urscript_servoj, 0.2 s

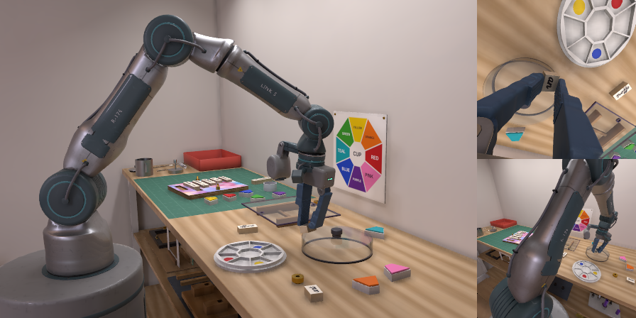R joints 24 30 96 6 59 -40, 536 -200 80, -4 12 -99, -22 97 13, 23. Torso joints 56. Base. Camera -88 -1059 414, 45 88 -16, 88 -46 -3
servoj([0.4159, 0.5177, 1.6787, 0.1059, 1.0322, -0.6969])
rq_move(189)
set_torso([0.056])
set_base([0.000, 0.000, 0.0000])

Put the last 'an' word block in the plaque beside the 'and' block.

servoj([0.4157, 0.5178, 1.6787, 0.1049, 1.0318, -0.6963])
rq_move(217)
set_base([0.005, 0.046, -0.0002])
